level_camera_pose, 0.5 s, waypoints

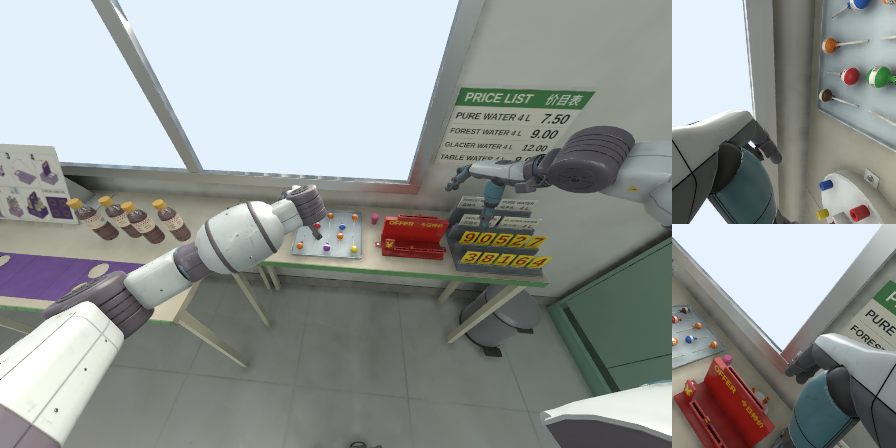R 360 413 456, -3 99 10, -30 -10 95, 119, tips 21 -14 152, 30 130 154, 6 130 154. L -205 533 565, -80 56 21, -30 -8 -95, 58, tips 21 -5 153, 21 -112 155, 9 -55 93. Base. Camera 678, 0 74 68, 100 0 0
R590603364497599510470490595119t500500500i500500500m500500500 L449633391420556521470492405058t500500500i500500500m500500500 B500500500

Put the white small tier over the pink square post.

L499638397446577533431482430078t500513500i500487500
